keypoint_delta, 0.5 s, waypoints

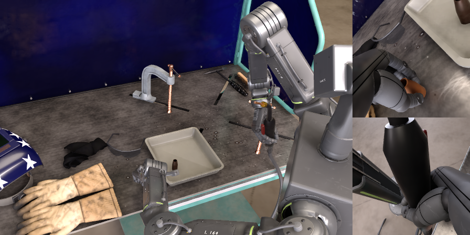R 364 793 914, 72 62 -33, -68 51 -53, 0, tips 13 33 103, 19 44 104, 6 47 104, -8 37 46, -18 35 43. L -59 997 873, 0 100 0, 41 0 -91, 13, tips 13 -26 104, 20 -51 106, 5 -53 105, -8 -34 49, -18 -33 44. Camera 1913, 3 62 79, 100 -5 0

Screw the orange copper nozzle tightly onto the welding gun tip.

R499498499501501502501501502t501518492i499492497m498482487r499500500l501499501 L528400445509491592526479569t501490497i499505498m500505498r499499499l500499499
